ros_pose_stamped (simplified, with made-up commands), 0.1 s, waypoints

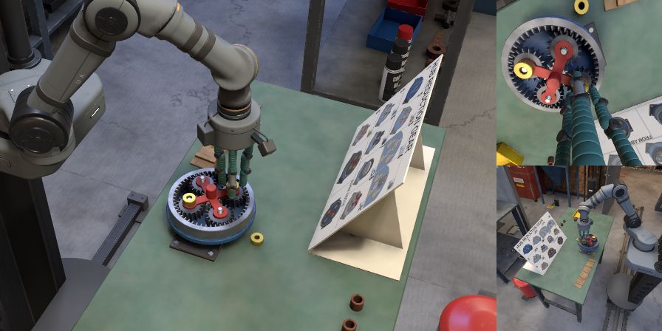R 510 41 93, 0 0 -100, -32 95 0, 34. Base. Camera 858 -919 1135, -22 68 -70, 94 34 3
pose: {position: {x: 0.5096, y: 0.0414, z: 0.0934}, orientation: {x: -0.165, y: 0.986, z: 0.002, w: 0.001}}
gripper: {position: 0.0344}
base: {forward: 0.0000, left: 0.0000, turn_left: 0.000}

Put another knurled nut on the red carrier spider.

pose: {position: {x: 0.5074, y: 0.0433, z: 0.1039}, orientation: {x: -0.169, y: 0.986, z: 0.001, w: 0.001}}
base: {forward: -0.0001, left: 0.0006, turn_left: 0.000}
